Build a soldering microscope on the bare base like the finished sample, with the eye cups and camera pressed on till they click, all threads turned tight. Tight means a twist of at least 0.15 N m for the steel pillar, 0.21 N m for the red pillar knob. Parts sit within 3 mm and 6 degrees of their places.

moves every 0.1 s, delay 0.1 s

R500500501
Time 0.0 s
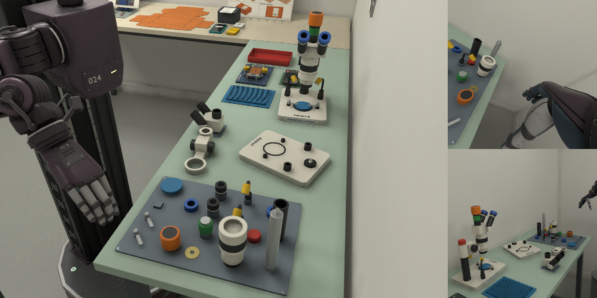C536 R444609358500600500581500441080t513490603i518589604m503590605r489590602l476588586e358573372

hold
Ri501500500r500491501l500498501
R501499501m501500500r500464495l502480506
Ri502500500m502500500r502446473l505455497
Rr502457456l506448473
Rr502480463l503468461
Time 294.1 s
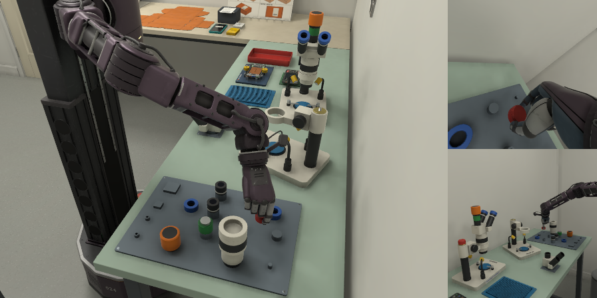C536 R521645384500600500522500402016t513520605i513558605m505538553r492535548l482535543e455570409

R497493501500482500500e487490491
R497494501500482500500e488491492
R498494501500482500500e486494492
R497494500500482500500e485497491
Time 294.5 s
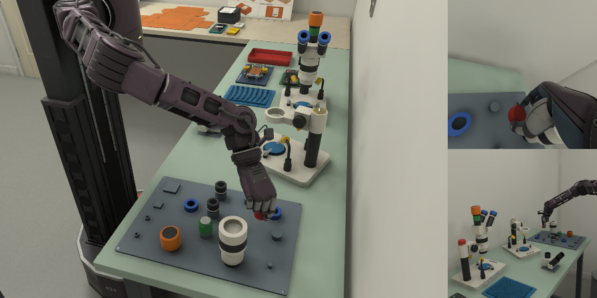C536 R521642384500600500547500412016t513520605i513558605m505538553r491536547l482535543e449566405

R497494500500482500500
R497494500500483500500
R497493500500483500500
R497493500501482500500
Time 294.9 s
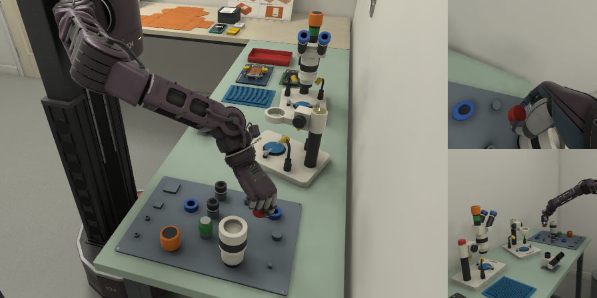C536 R520640384500600500568500427016t513520605i513558605m505538553r491536547l482535543e443565402

R496493500501482500500e485502493
R496493500500482500500
R496492500500482500500
R497491500500483499500
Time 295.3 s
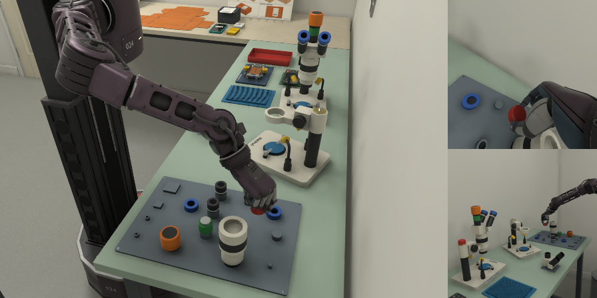C536 R518637383500600500585500448016t513520605i513558605m505538553r491536547l482535543e437565399

R497492500500484500500
R497493500500488500500
R498495501500492500500
R498497501499496500500
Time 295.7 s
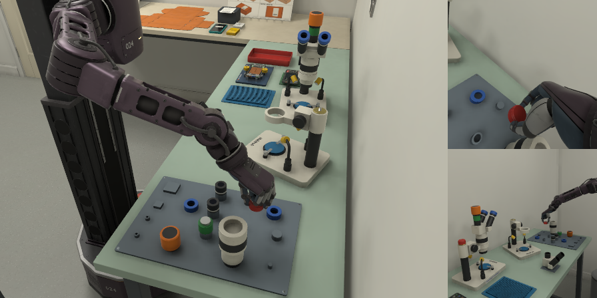C536 R517634383500600500595500468016t513520605i513558605m505538553r491536547l482535543e434564398

R499499501
hold
hold
hold
B501500500
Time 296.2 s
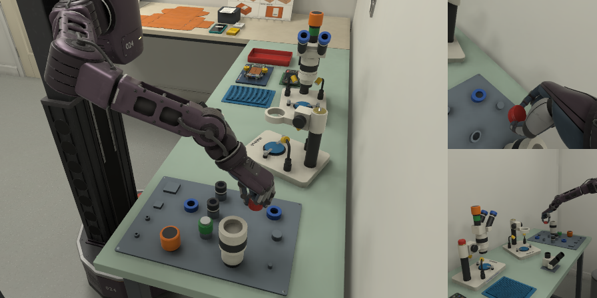C536 R517634383500600500596500471016t513520605i513558605m505538553r491536547l482535543e433564398

B509500499
B523499499
B534499498
B535499498
